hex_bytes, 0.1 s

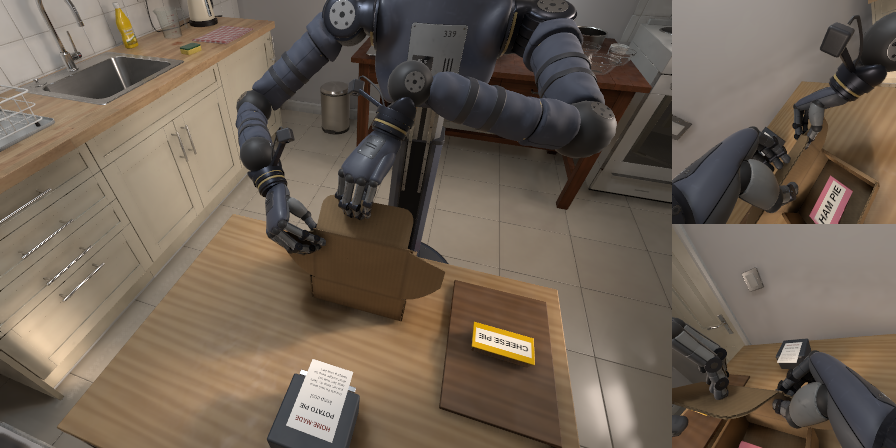R -40 490 473, 78 57 -26, -32 0 -95, 0, tips 15 37 124, 21 49 125, 4 52 124, -12 52 121, -28 50 110. L 34 422 506, -1 100 -1, 69 1 73, 27, tips 15 -26 124, 21 -69 126, 4 -67 126, -12 -68 122, -28 -70 109. Camera 680, -1 69 73, 100 1 0

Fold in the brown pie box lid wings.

800800800800800800FFF800800800800800800800800800800800800800800800814818872800800800BBD8008008007FE810800800800800800800800800800800
